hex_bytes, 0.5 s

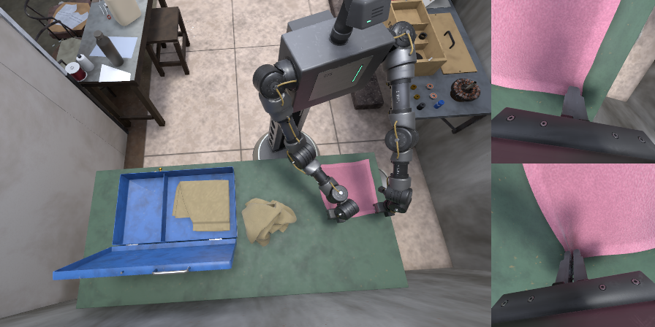R 417 1317 176, 0 100 0, 99 0 13, 4. L 651 1317 205, 0 100 0, 99 0 13, 0. Base. Camera 1333, -3 94 34, 100 3 0

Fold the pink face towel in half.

800800800800800800F938067EB753800800800FF3800800800
